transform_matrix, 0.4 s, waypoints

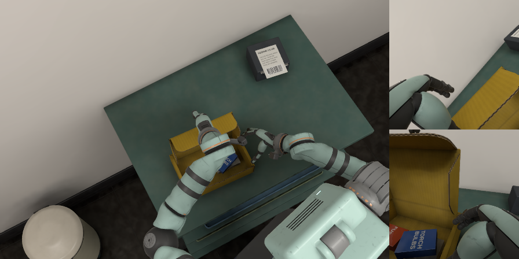R 388 -195 872, 23 63 -74, 92 -39 -4, 75, tips 13 -5 105, 17 82 105, 3 82 106. L 486 -105 1025, 13 -5 -99, -93 34 -14, 81, tips 13 11 103, 18 -89 104, 4 -89 106. Base. Camera 55 253 2469, 29 -22 -93, -70 -72 -5
right matrix: 0.314 0.921 0.232 0.388 0.672 -0.388 0.631 -0.195 0.671 -0.042 -0.741 0.872; gripper: 0.075; thumb: 0.013 -0.005 0.105; index: 0.017 0.082 0.105; middle: 0.003 0.082 0.106
left matrix: -0.339 -0.932 0.129 0.486 -0.941 0.335 -0.049 -0.105 0.002 -0.138 -0.990 1.025; gripper: 0.081; thumb: 0.013 0.011 0.103; index: 0.018 -0.089 0.104; middle: 0.004 -0.089 0.106
base: 0.000 0.000 0.000

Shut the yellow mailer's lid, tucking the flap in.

right matrix: 0.314 0.921 0.231 0.389 0.672 -0.388 0.631 -0.195 0.670 -0.042 -0.741 0.863
left matrix: -0.339 -0.934 0.110 0.486 -0.941 0.337 -0.036 -0.104 -0.003 -0.116 -0.993 1.011; index: 0.017 -0.089 0.105; middle: 0.004 -0.090 0.106
